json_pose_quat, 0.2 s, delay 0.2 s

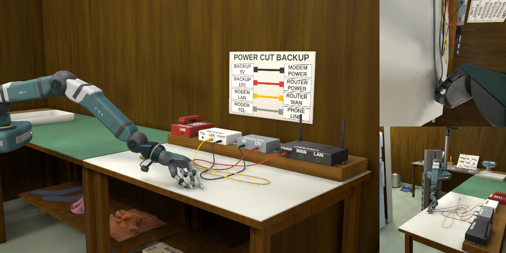R 809 -354 15, 33 -69 -65, 94 29 18, 0, tips 15 35 124, 16 58 126, 7 43 70. Base. Camera 738 -1742 453, 5 98 -17, 100 -6 -1
{"arm": {"position": [0.809, -0.354, 0.015], "rotation": [0.380, 0.567, 0.709, -0.180], "gripper": 0.000, "thumb": [0.015, 0.035, 0.124], "index": [0.016, 0.058, 0.126], "middle": [0.007, 0.043, 0.070]}, "base": [0.000, 0.000, 0.000]}

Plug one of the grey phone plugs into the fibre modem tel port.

{"arm": {"position": [0.809, -0.354, 0.022], "rotation": [0.380, 0.567, 0.709, -0.179], "thumb": [0.016, 0.041, 0.123], "index": [0.017, 0.050, 0.123], "middle": [0.007, 0.043, 0.065]}}
